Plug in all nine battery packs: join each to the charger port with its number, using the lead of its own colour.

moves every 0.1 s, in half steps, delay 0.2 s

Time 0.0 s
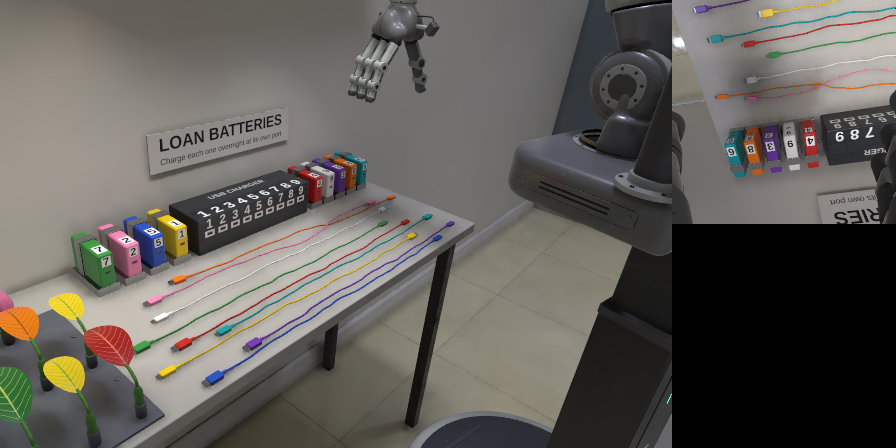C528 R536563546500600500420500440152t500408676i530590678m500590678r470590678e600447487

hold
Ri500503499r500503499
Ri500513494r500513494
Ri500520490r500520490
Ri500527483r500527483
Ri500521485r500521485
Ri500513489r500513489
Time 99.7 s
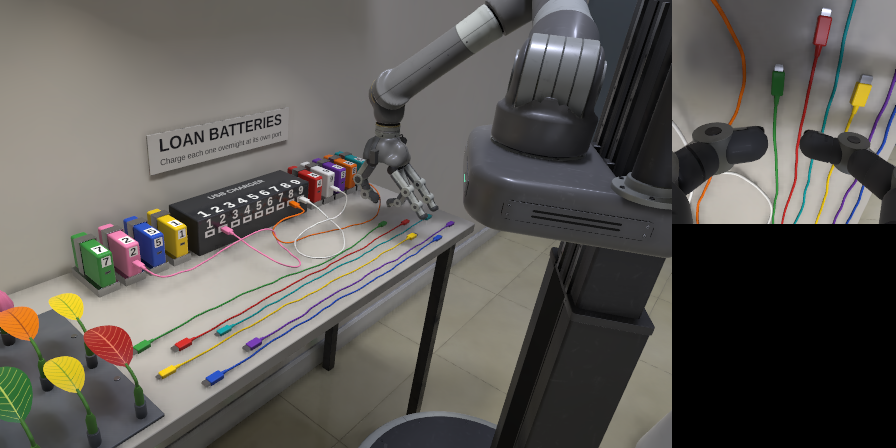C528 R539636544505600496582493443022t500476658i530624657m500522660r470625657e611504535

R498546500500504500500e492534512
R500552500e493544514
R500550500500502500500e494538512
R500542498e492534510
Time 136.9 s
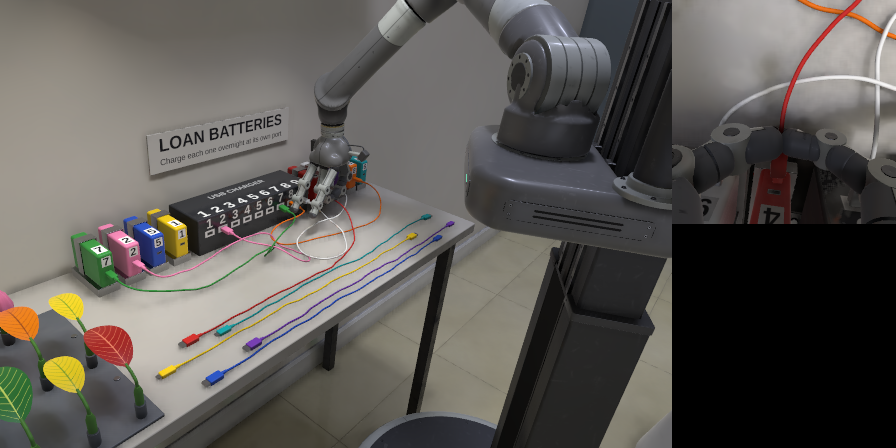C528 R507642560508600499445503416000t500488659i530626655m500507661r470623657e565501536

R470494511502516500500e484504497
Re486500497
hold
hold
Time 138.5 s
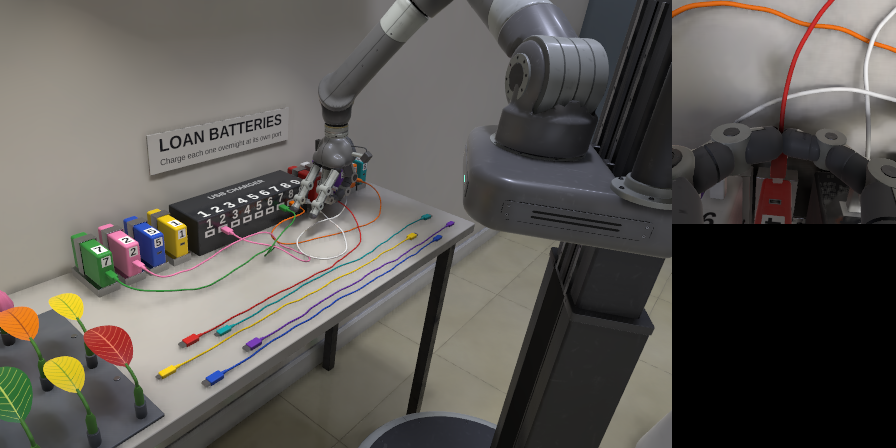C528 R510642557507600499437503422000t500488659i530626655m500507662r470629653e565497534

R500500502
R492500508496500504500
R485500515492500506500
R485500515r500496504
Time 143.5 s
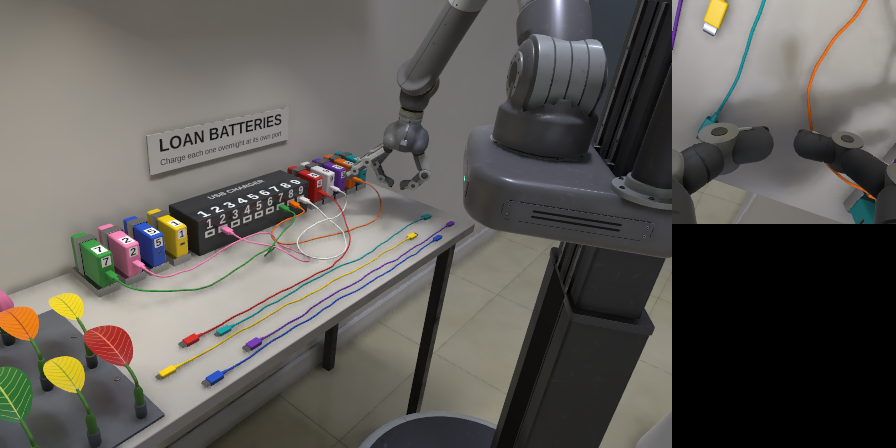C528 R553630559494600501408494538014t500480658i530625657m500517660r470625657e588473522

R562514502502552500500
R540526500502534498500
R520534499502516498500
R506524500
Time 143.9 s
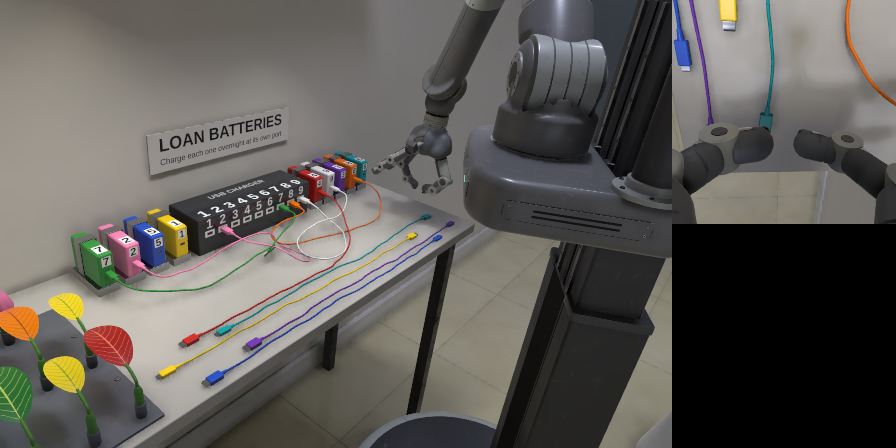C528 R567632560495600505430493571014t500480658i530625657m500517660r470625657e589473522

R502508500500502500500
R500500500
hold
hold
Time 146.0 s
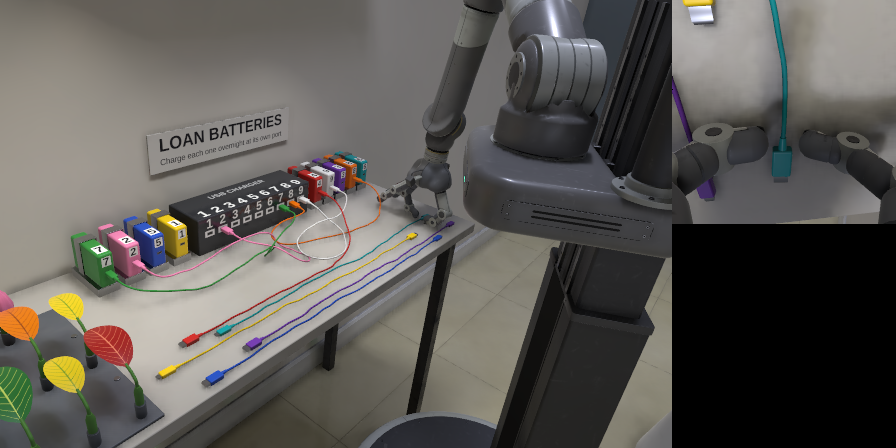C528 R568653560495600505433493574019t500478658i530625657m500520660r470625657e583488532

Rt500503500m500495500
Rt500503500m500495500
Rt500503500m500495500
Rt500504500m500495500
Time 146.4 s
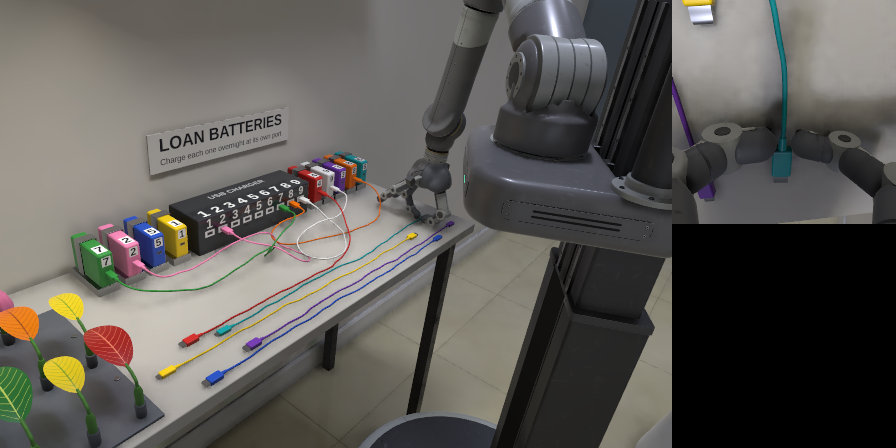C528 R568653560495600505433493574008t500483658i530625657m500514660r470625657e583488532

Rt500504500m500495500
Rt500504500
Rt500500499m500498499
Rt500502498i500497502m500494496r500497502
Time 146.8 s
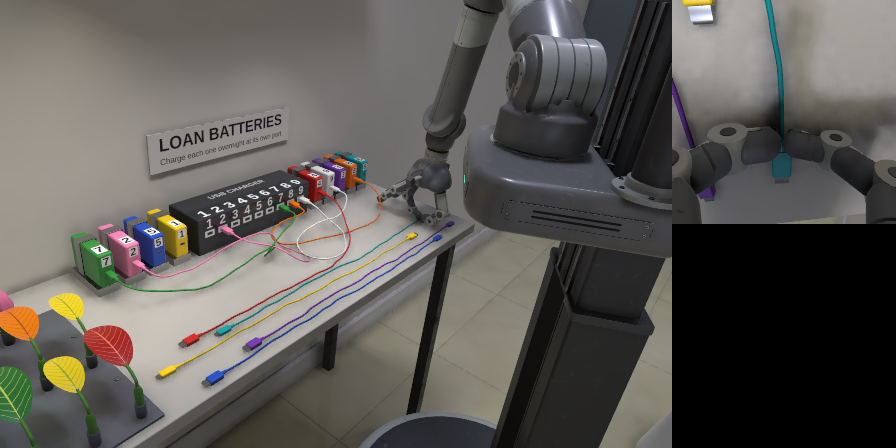C528 R568653560495600505433493574000t500487658i530625657m500509661r470625657e583488532

Rt500503498i500496504m500493496r500496504
R500492500i500496504r500495504
R500478500i500496504r500496504
R500460500t500504498i500498501r500498501
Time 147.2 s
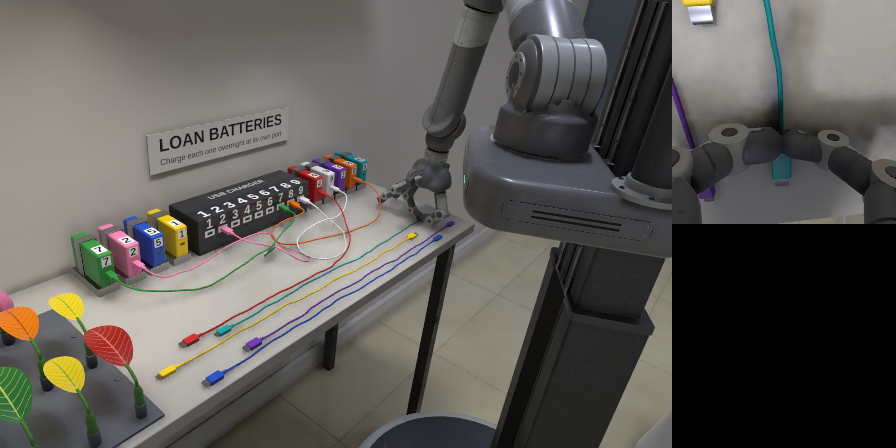C528 R568653560495600505433493574000t500487657i530622659m500508660r470623659e583488532

R500448500m500493496r500502498
R500440500i500500499m500492495
R500436498t500505497i500496503m500491495
R500444498
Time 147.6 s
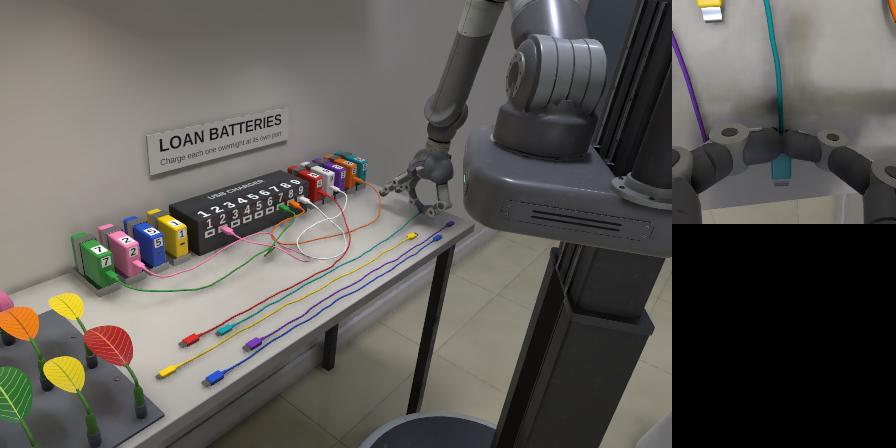C528 R568643560495600505433493574000t500487658i530619661m500507660r470616665e586479527

R500460500t500506497i500496503m500490494r500503497
R500478500
Rt500507496i500498502m500488493r500503497
R500500500
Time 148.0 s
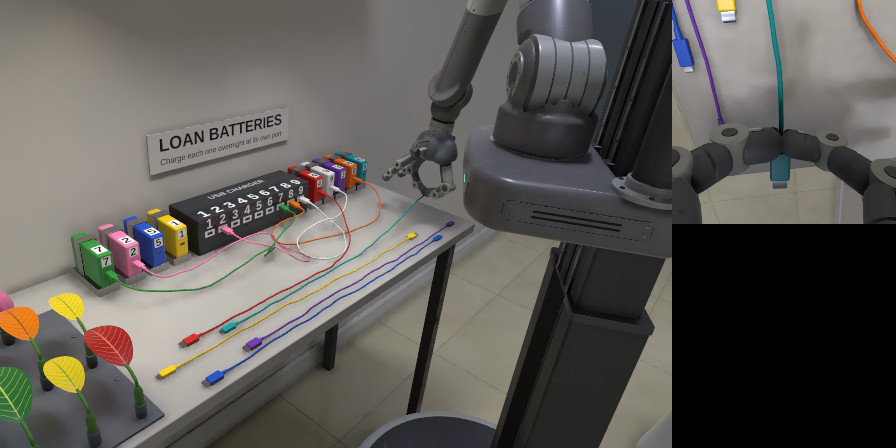C528 R568632560495600505433493574000t500487658i530615665m500507660r470614666e588472521

Rt500508496i500498502m500487492r500505496
Rt500509495m500486491r500505496
R498500498500498500500
R486500491500490500500t500510494m500484490r500504497
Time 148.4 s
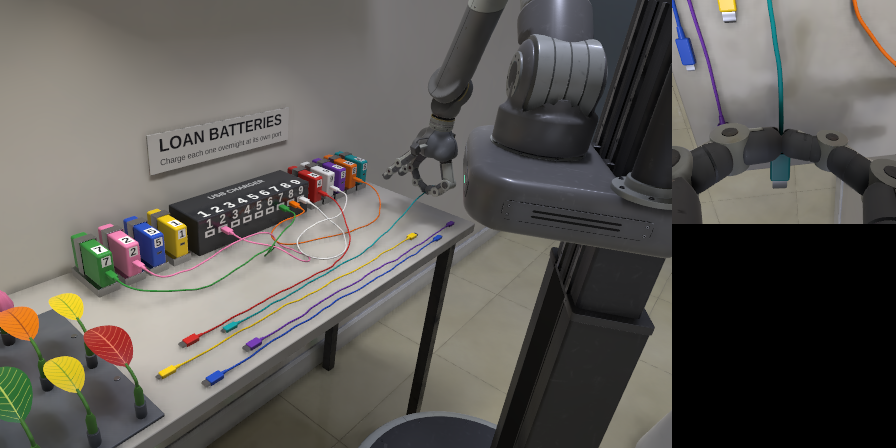C528 R568632560495600505433493574000t500487658i530613666m500507660r470613667e589472521

R467500479500478500500
R445500466500464500500t500511494m500483489r500503498
R428500457498454500500
R420500449498448500500t500512493m500481488
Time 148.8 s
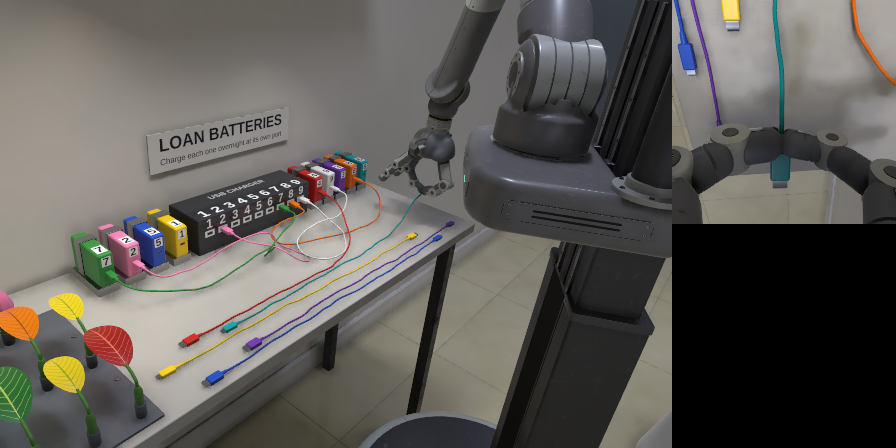C528 R563632557495600504425493566000t500487658i530613667m500507660r470616665e585472521

R416500447498446500500
R414498447498444500500t500513492i500499500m500479486r500499501
R416500447496444500500
R414500447496444500500t500514491i500498501m500478484
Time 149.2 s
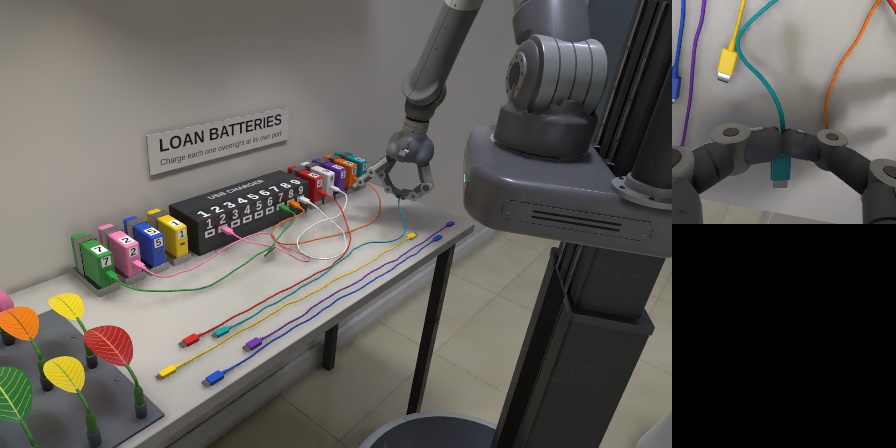C528 R546632545494600501405494531000t500487658i530612667m500507661r470616664e575471520

R414500447498444500500i500496503m500477484r500499501
R416500445498446500500
R416500445498446500500t500515490i500496502m500476483r500499501e460516502
R416500447498444498500e460518504
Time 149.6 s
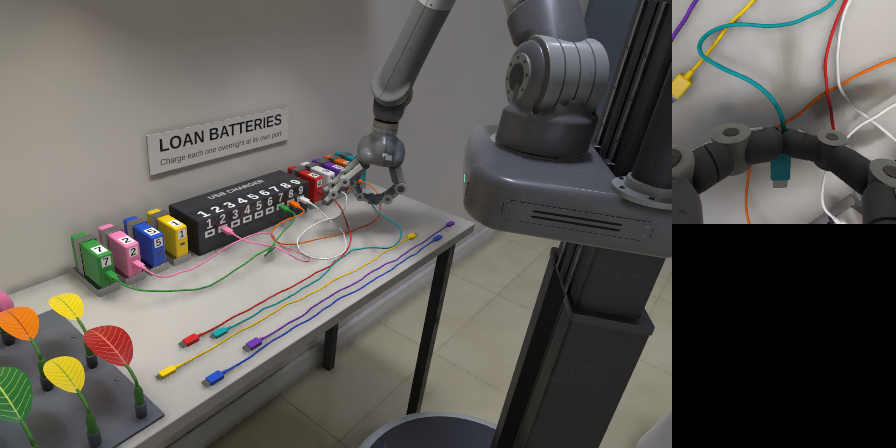C528 R527632533495600496401495488000t500488658i530609669m500507661r470615665e565473519

R416500447498444498500t500516489i500498501m500475481r500499501e456522502
R414500445498444500500e454522502
R416502449498446500500t500517489i500498501m500473480r500499500e452526502
R417510467500454500500e452538508
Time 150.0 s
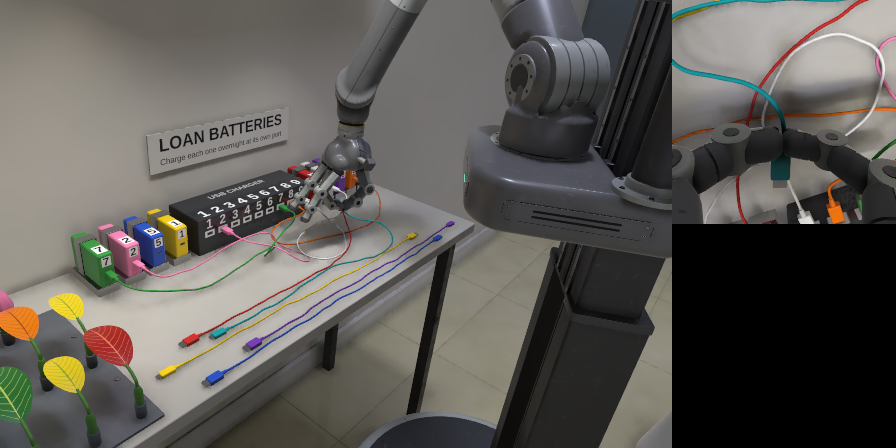C528 R508632521499600493415495448000t500488658i530606671m500507661r470613666e556478520

R418522489500466500500t500518488i500498501m500472479r500498501
R431530515500480500500i500498501m500471478r500494504
R445532530t500519487m500471477r500493505
R459530534500498500500
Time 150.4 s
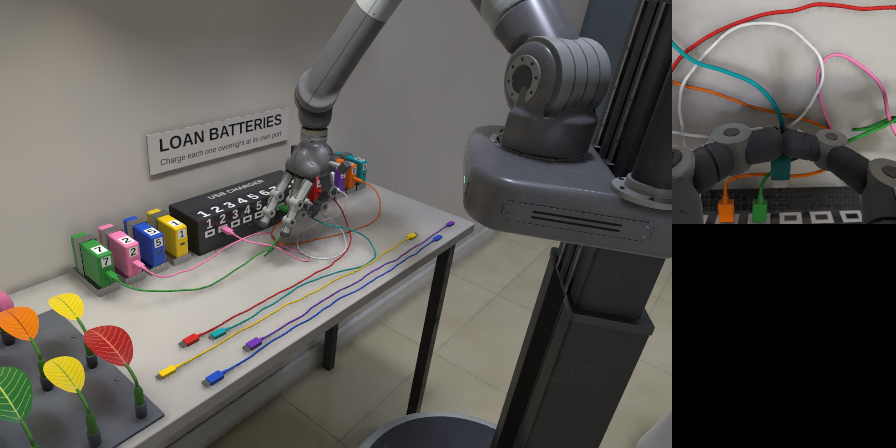C528 R490635516502600493436496424000t500488659i530604672m500507661r470611667e546488522

R469524529t500520486i500498501m500470476
R483514517m500469475
R494504504t500521485i500498501m500468474r500500499
hold
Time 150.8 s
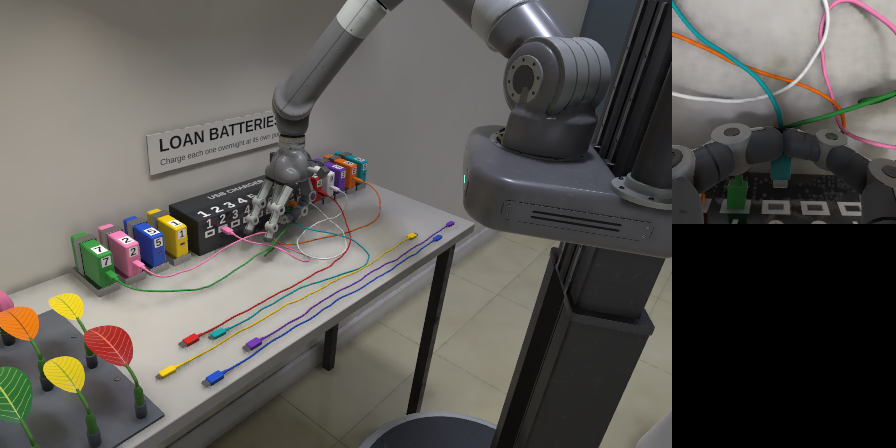C528 R481642522503600492437496422000t500488659i530602673m500507661r470605672e542496525

Rt500522484i500498501m500467472r500499500
R500500502i500498501r500495503
R494498508t500522483i500498501m500466471r500493503
R491498514
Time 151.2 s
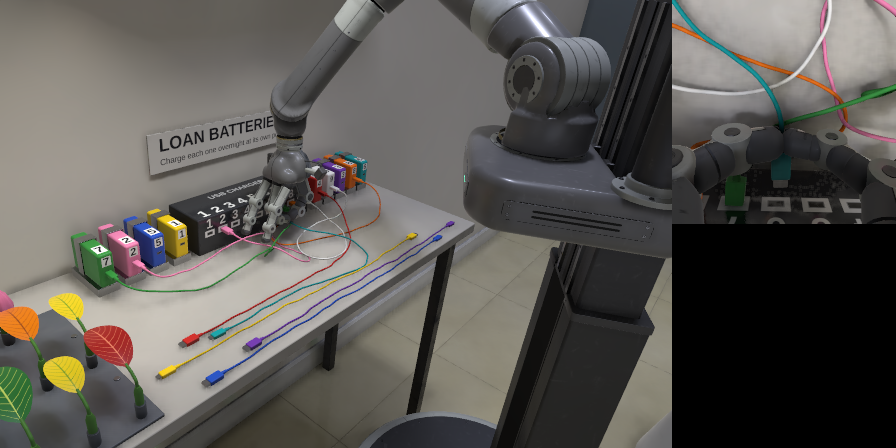C528 R481642523502600493437496422000t500488659i530600674m500507662r470604672e542496525

R489500514t500521484i500498501m500467472r500497501
R490500510t500519486i500499500m500470476
R490500508t500517488i500501500m500473479r500502499
R490500506t500515490i500504498m500476483r500504498
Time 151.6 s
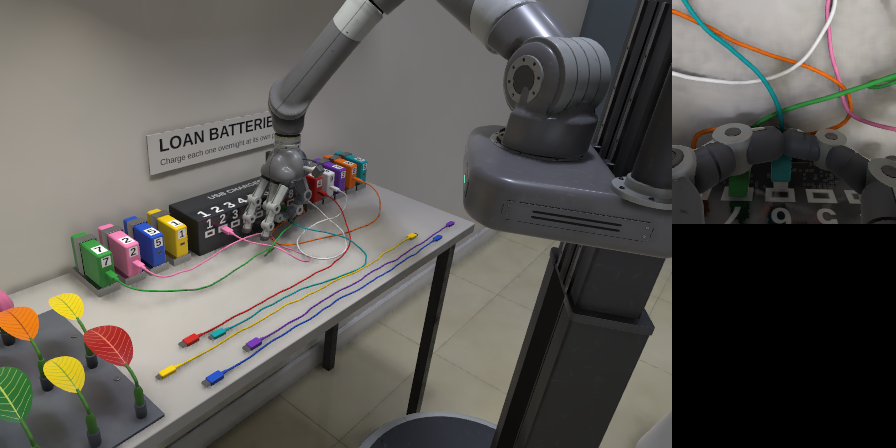C528 R479641525502600493437496422000t500489659i530598674m500507661r470598675e541497525

R490500506t500513491i500506497m500479485r500506497
R488498506500496502500t500511493i500506497m500482488r500507497
R484496509500492502500t500509494i500507496m500486491r500507496
R482494509500492502500t500506496i500507496m500489494r500507496
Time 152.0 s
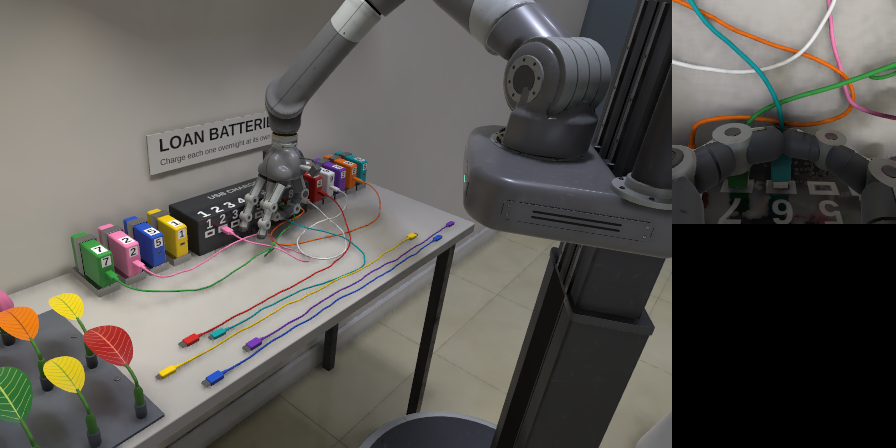C528 R478642526502600493437496422000t500488659i530602672m500507662r470602672e541498526

R484496509t500505497i500508495m500492495r500507495
R490498506502498500500i500507496m500491495r500507496
hold
Rt500507496i500502498m500490494r500503498
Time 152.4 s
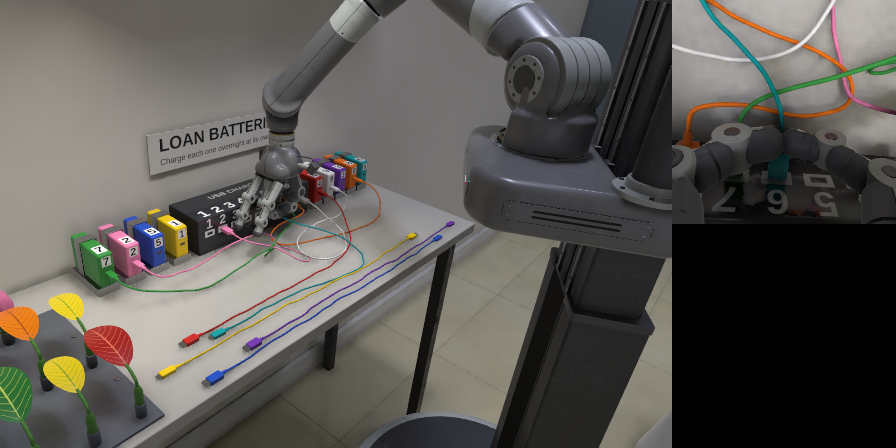C528 R476641527502600493441495420000t500488659i530611667m500507662r470611667e541499526

Rt500507495i500501499m500489493
R490498508500496502500
R484498511500492502500t500508495i500499500m500487492r500499500
R484498513
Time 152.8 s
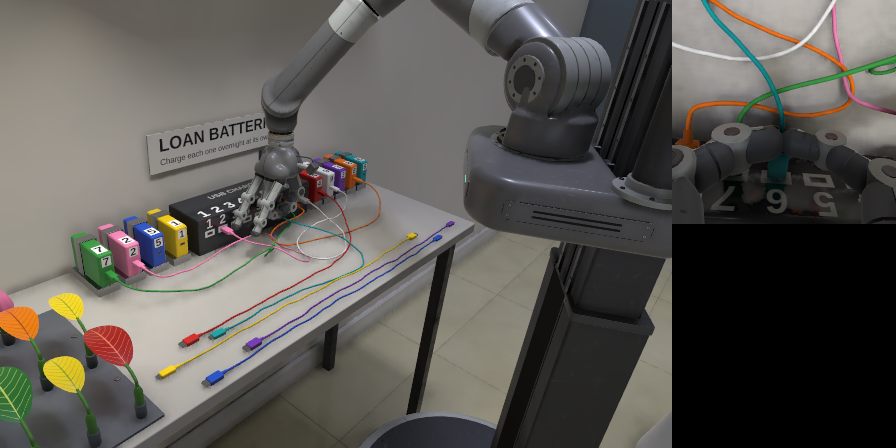C528 R476641527503600493441496419000t500488660i530615665m500507662r470615665e540499526

Rt500509494i500499501m500486491r500499501
R484500513
Rt500510493i500499501m500484490r500499501
R488500510500502502500
